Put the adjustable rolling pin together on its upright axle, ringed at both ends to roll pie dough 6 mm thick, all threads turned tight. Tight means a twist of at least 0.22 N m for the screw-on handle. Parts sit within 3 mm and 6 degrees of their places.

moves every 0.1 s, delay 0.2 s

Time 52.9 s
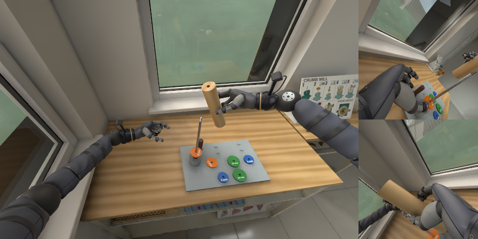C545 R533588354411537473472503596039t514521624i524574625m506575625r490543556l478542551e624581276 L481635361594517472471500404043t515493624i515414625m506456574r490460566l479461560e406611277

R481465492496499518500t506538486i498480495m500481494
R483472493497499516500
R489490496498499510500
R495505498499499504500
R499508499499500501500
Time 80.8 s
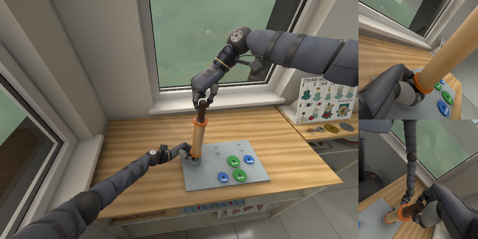C545 R520584349500600500405500469012t514527624i516564625m507545562r490542556l478542551e597533304 L521665349591532473471501404006t516468625i516438625m506456572r490459564l479461558e431622277

R500501499500545500500 Lt500486495i502515495m500500497r499500497l500500498
R500501500500543500500e493456479 Lm500500497l500500498
R500501500500540500500 Lm500500497r500500497l500500498
R500501499500537500500e463443480 Lm500500497r500499497l500499498
R500501499500533500500e455447481
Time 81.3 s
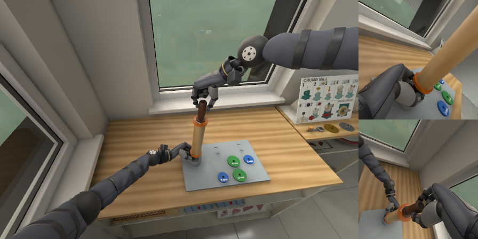C545 R520584349500600499414500550012t515527624i516564625m507545562r490542556l478542551e603516292 L521665349591532473471501404005t516468624i515439625m507456568r490458560l479460554e431622277

R501501499500530499500e462464487 Lm500499498r500499497l500499498
R501501500500529499500e472480494
R501501500500533499500e479491501
R501501500500539499500e484501509
R500501500500544499500e488511519
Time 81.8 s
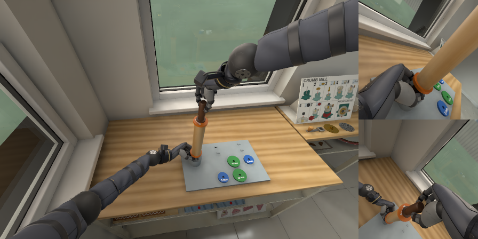C545 R521585349499600499458501591012t515527624i516564625m507545562r490542556l478542551e585495284 L522665349591532473471501404006t516468624i515439625m507455564r490457557l478459551e432622277

R500501500500547499500e487519527
R500501500500548499500e484525531
R500501499500549499500e474519526
R500501499500549499500t504515496i501486496e466513521
R499501498499549499500e472523525
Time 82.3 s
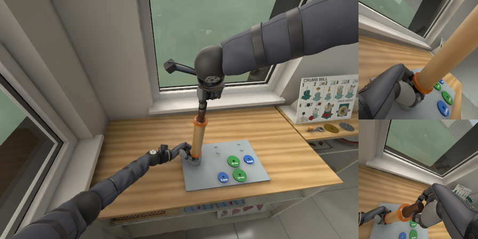C545 R521584350499600500538501593012t515527624i516564625m507545562r490543556l478542551e578501294 L522664349591532473471501404006t516468624i515439625m507455564r490456557l478459551e431622277

R499501498499549500500
R501501499499549500500
R500501498499549499500
R499501498499549499500e474515510
R499501498499546500500
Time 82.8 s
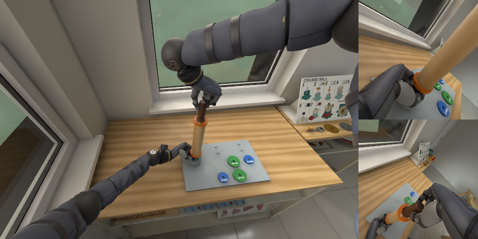C545 R521585349499600501597501526013t517527624i515564625m507545562r490543556l478542551e562511305 L522665349591532473471501404006t516468624i515439625m507455564r490457557l478459551e431622277

R499501498499541500500e487514507
R500501498499533500500e486506503
R500501499499524501500e482493495
R499501499499515501500e482490493
R499501499499507500500t501516496
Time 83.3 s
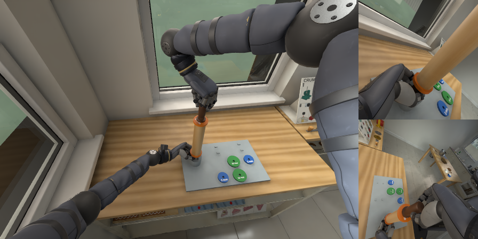C545 R521585349500600500586500449012t517527624i515564625m507545562r490543556l478542551e552517308 L522664349591532473471501404006t516468624i515439625m507455564r490457557l478459551e431622277

hold
hold
R499501499499497501500t501508498i501492498
R499501499499493501500t501500500i500499500e504501501
R499501499500487501500t500498500i500501500
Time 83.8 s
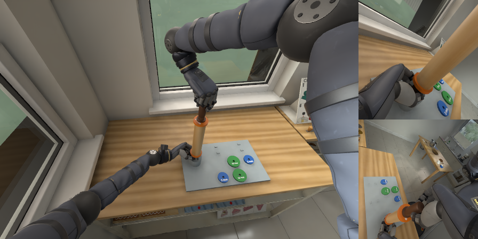C545 R521585349500600500578500437012t516527624i515565625m507545562r490543556l478542551e548514307 L522665349591532473471501404006t516468624i515439625m507455564r490457557l478459551e431622277

R500501499500480501500t500498500i500503500
R500500499500469500500t500497500i500504500
R499499499500460500500t500493500i500509500m500499503r500499502l500499501
R499499499499453500500t499491500i500508500m500499507r500497503l501497503e524491495
R500499499500449500500t499495500i500506500m500499508r500498506l500498505e537498498
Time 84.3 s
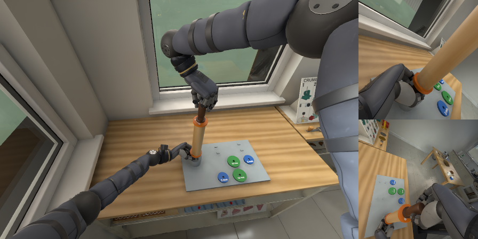C545 R521585349500600500594500466018t516524624i515568625m507545562r490543556l478542551e550511305 L522665349591532473471501404006t516468624i516439625m507455564r490457557l478459551e431622277

R500500500500447501500m499500506r500499504
R500499500500446501500m499500505r500500503l500500502
R499499499501447500500r500500502l501500502
R499500499501447500500m500500502r500500502
R500500500500446500500r500500502
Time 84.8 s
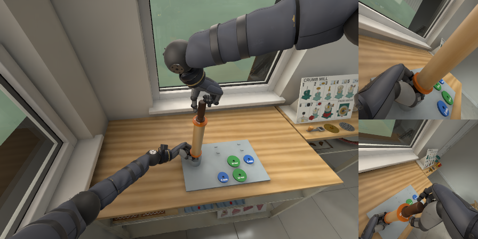C545 R521585349499600499582501558028t515517624i515576625m506544572r490540562l478539556e568508302 L522664349591532473471501404006t516468624i515439625m507455564r490457557l478459551e431622277

R501499500500447501500r500500502l500500502e552512486
R501500499500448501500r500500502
R500500499500449500500r500500502l500500502
R500501500500454500500e534522490
R500500501500459501500
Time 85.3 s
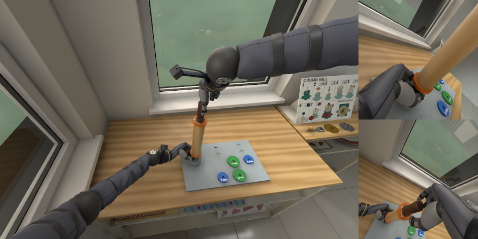C545 R520585349500600499494501600028t515517624i515576625m506543574r490540565l479539559e595514296 L521665349591532473471501404006t516468624i515439625m507455564r490457557l478459551e431622277

R500500501500462501500
R500500501500462501500e516532503
R500500500500462501500e511542509
R500501500500460500500e504549515
R500501500500455500500e494548519
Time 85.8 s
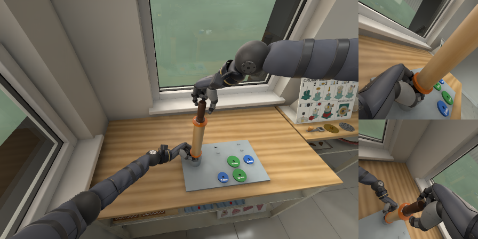C545 R520585349500600499425500566028t515517624i515576625m506543574r490540566l478539560e608527294 L522665349591532473471501404006t516468624i515439625m507455564r490457557l478459551e431622277

R500501500500451500500
R499500500501448500500
R499500500501447500500m500500501
R499500500500446500500e457506525
R499500500500446500500e452495523
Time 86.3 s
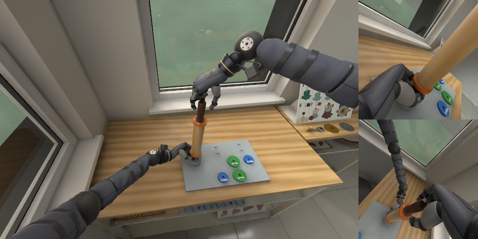C545 R521585349500600500401500486028t515517624i515576625m506543574r490540566l479539560e602547304 L521665349591532473471501404006t516468624i515439625m507455564r490457557l478459551e431622277

R499499500501446500500
R499499499501447499500e451492515
R499500499501454499500e459483509
R499500500501460499500e464468503
R500499500501463499500e465457497
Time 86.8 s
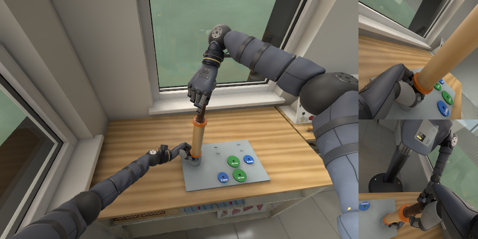C545 R521585349498600499460499408028t515517624i515576625m506543574r490540566l479539560e578547315 L522665349591532473471501404006t516468624i516439625m507455564r490457556l478459551e431622277

R501499500501462499500e464456493
R500499500501463499500e467465492
R500499500501470500500e478478494
R500500500500478500500
R501499501500483500500e491492497
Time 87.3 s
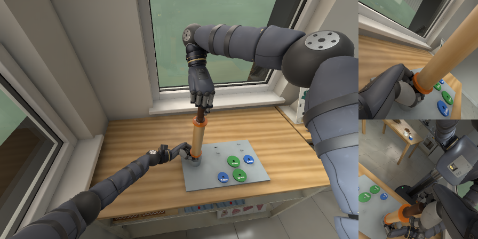C545 R521585349500600499531500405028t515517624i515576625m506543574r490540566l479539560e559528314 L522665349591532473471501404006t516468624i515439625m507455564r490457557l478459551e431622277

R500499502501486499500
R499499501501492499500
hold
hold
R498499499t500505500i500495500
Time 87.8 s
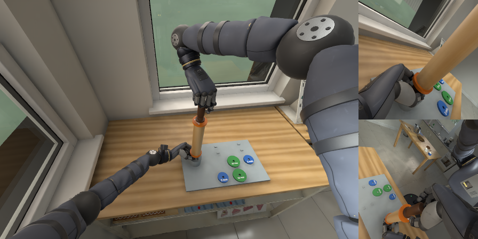C545 R521585350500600500558500419028t515517624i515576625m506543574r490540566l479539560e554524312 L522665349591532473471501404006t516468624i515439625m507455564r490457557l478459551e431622277

R497499498t500512500i500488500
R497499498t500512500i500488500
Rt500511500
Rt500499500i500498500
Rt501508497i502488496m500500499r500500499l500500499
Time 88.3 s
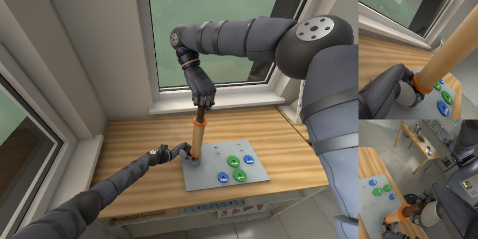C545 R520584349500600500558500419014t515526625i515567626m506543574r490540566l479539560e554524312 L522665349591532473471501404006t516468624i516439625m507455564r490457557l478459551e431622277

Rt502519493i504478492m500500497r500500497l501500497
R500500500500501500500t503528490i505472489
R500499500500508500500i504474490m500500497r500500497l501501497
R500499499500517500500m500500497r500500497l501500497
R500499500500527500500t503528490m500500497r500500497l500500498
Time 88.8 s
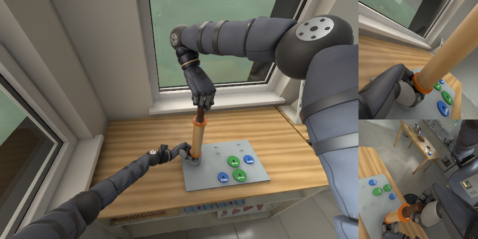C545 R520584349500600500558500418011t516527624i515564625m506543572r490540564l479539557e554524312 L522665349591532473471501404006t516468624i516439625m507455564r490457556l478459551e431622277

R500499500500536500500m500500497r500500497l500500498e519514505
R500500500500542500500e531517503
R501500499500546500500m500500497r500501497l500501498
R501500499500548500500
R500500499501549500500m500500497l500501498e548508492
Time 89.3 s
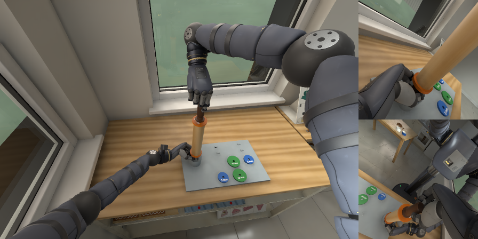C545 R520584349500600500506500400011t514527624i516564625m506544568r490540559l479540554e562530314 L522665348591532473471501404006t516468624i516439625m507455564r490457557l478459551e431622277

R500500499501549500500t505527490m500501497r499501499e553516490
R500500500500549501500
R500500500500549501500
R500499499501549500500t505527490r500501499l500501499e541488476
R499500499501549500500
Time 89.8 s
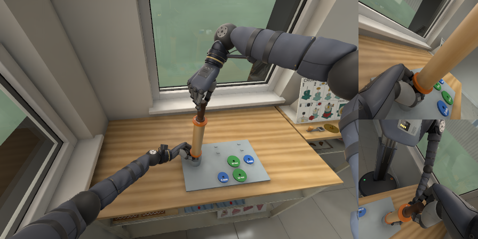C545 R520584349500600500424500435012t514528624i516564625m506544563r490541557l478541552e587534310 L522664349591532473471501404006t516468624i516439625m507455564r490457556l478459551e431622277

R499500499501548500500e527476473
R500500499501547500500
R500500499501546500500e504460475
R499500499500544500500
R498500499500541500500e470442477
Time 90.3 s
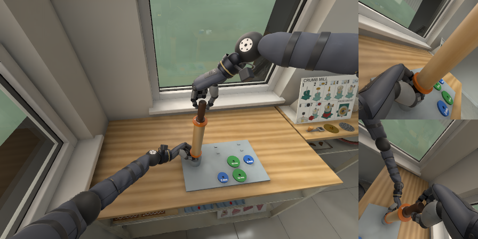C545 R520585349501600500402501520012t515528624i516564625m506545563r490542556l478542551e603525297 L521665349591532473471501404006t516468624i515439625m507455564r490457556l478459551e431622277

R499500499500537500500
R500500499500532500500e460457483
R500500500500528500500e473476491
R500499500500527500500e479486496
R501500500500532500500t506527490r500501500e481492501
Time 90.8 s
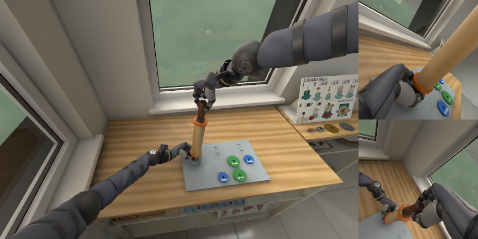C545 R520584349500600500440500580012t515528624i516564625m506545563r490542556l478542551e589497285 L522664349591532472471501404006t516468624i515439625m507455564r490457557l478459551e431622277

R500500500500538500500e485500509
R499500501500543500500e488510518
R499500501500547500500e488519526
R500500501500548500500e486525530
R500500500500549500500e475519526
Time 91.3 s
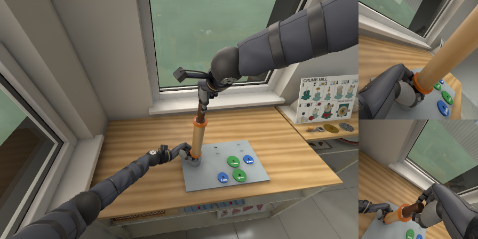C545 R520585349500600500500500600012t516528624i516564625m506545563r490543556l478542551e580496288 L522665349591532473471501404006t516468624i516440625m507455564r490457556l478459551e431622277

R499500500500549500500
R498500499500549500500e471521523
R499500499499549500500e477527524
R501500501499549500500
R501500500500549500500
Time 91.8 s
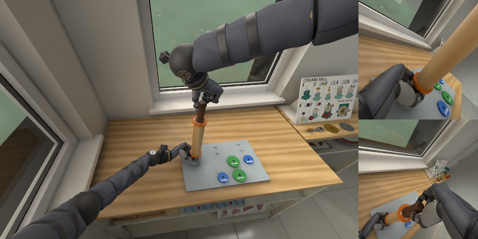C545 R520585349500600501580500560012t517528624i516564625m506545563r490543556l478542551e567506302 L522665349591532473471501404005t516468624i516440625m507455564r490457556l478459551e431622277

R500500499500548500500e474512508
R500500500500546500500
R500500500500541500500
R500500500499533500500e488506502
R501500500500525500500e481493495
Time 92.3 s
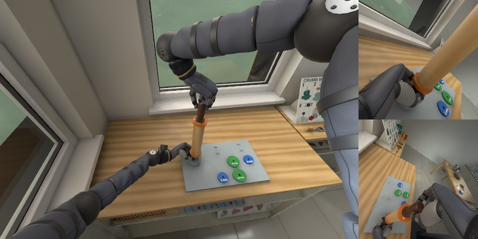C545 R520585349500600500596500474012t517528624i516564625m506545563r490543556l478542551e554515308 L522665349591532473471501404005t516468624i516440625m507455564r490457556l478459551e431622277

R500500500501516500500e482489492
hold
R500499501500501501500
hold
R501500500500500500500
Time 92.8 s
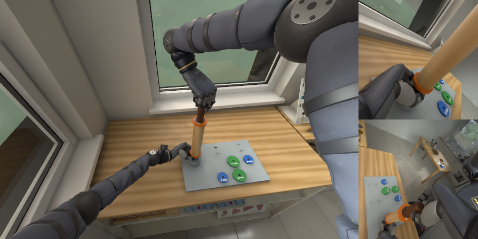C545 R520585349500600500578500438012t517528624i516564625m506545563r490543556l478542551e547514307 L522665349591532473471501404005t516468624i516440625m507455564r490457556l478459551e431622277

R500500500500499500500t501515496i502485495
R500500500500496500500t500501500i500499500
R500500500500491500500t500499500i500501500e505500501
R500500500500485500500t500498500i500502500
R500500500500476500500t500497500i500503500 Lt501488497i502511497m500500499l500499500
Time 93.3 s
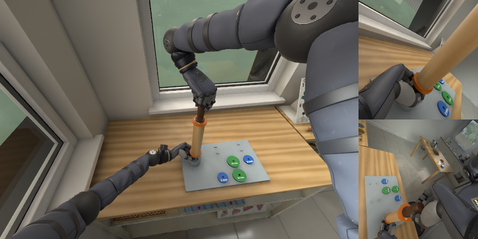C545 R520585349500600500580500440013t516527624i515565625m506545563r490543556l478542551e547514307 L521665349591532473471501404005t516468624i516440625m507455564r490457556l478459551e431622277

R500499500500466500500t499494500i500507500m500499502r500499502l500499501 Lt501486496i502512496
R500500499500458500500t499492500i500509500m500499506l500498504 Li502513496
R500500499500451500500m500498507r500498506l501498506e527490494 Li502513495
R501500500500448500500t499497500m500500506r500499504l500500504e540498498
R501500501500447500500m500500505l501500502e547505500
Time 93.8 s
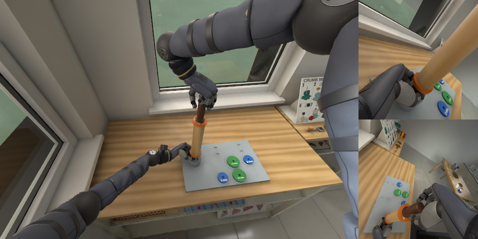C545 R520585349500600500599500489023t516520624i515573626m506544565r490542558l478541552e552510304 L522665349591532473471501404005t516468624i516440625m507455563r490457556l478458551e431622277

R500500501500446500500m500501504r500500502l500500502 Lt500488497i501511497
R500500500500446500500 Lt500490497i501509497
R500499500500447500500r500500502l500500502 Lt500488496i501510496
R500500500500447501500r500500502 Lt500490497i501509497
R501500500500447501500r500500502l501500501e551516486
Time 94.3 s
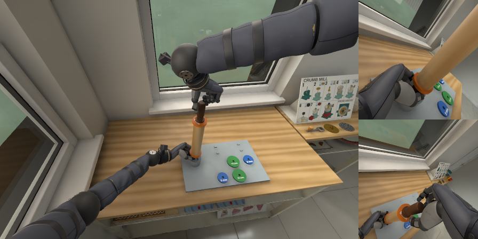C545 R520585349500600499562500579028t515517624i515576626m506544574r490541563l478540557e576510302 L521665349591532473471501404005t516468624i516440625m507455563r490457556l478458551e431622277

R501500500500448500500r500500502
R501501500500451500500 Lt500488496i502511496
R501501501500456501500l500499501e530521490 Lt499491497i501509497
R500500502500459501500
R500500501499460501500 Lt499490497i501509497
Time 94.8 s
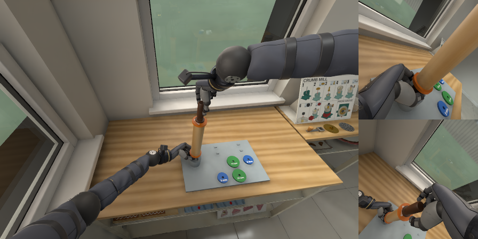C545 R520585349501600500468500595028t515517624i515576626m506544574r490541566l479540559e601520296 L521665349591532473471501404005t516468624i516440625m507455563r490457556l478458551e431622277

R500501501499461500500e511532505
R500501501500462500500e506538510
R501501501500460500500
R501500500500456500500
R500500500500453500500
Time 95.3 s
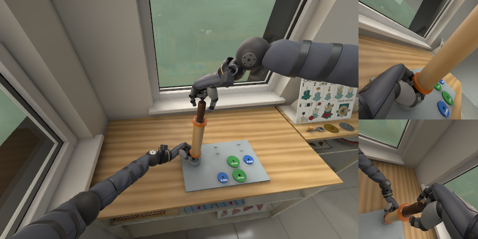C545 R520584349500600500412501548028t515517624i515576626m506544574r490541566l479539560e609534297 L521665349591532473471501404006t516468624i516440625m507455563r490457556l478458551e431622277

R499501500500449500500e471515523 Lt500488497i502511497
R499501500500447500500 Lt499490497i501508497
R499500500500446500500 Lt499489497i501510497
R499500500500446500500e450500523 Lt500487496i502511496
R500500501501446500500 Lt500485496i502513496
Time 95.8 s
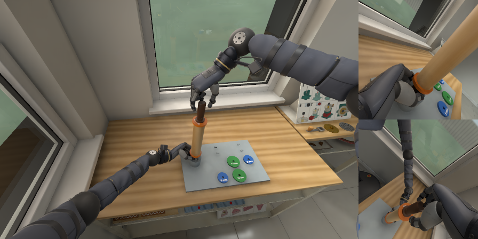C545 R520584349500600500408500460028t515517624i515576626m506544574r490541566l479539560e596545308 L521665349591532473471501404005t516468624i516440625m507455563r490457556l478458551e431622277

R500500501501449499500
R500501500500456498500e459487508
R499500500501461499500e465466501 Lt500486495
R500499500501463499500e465455495
R501499500501462499500e464458492
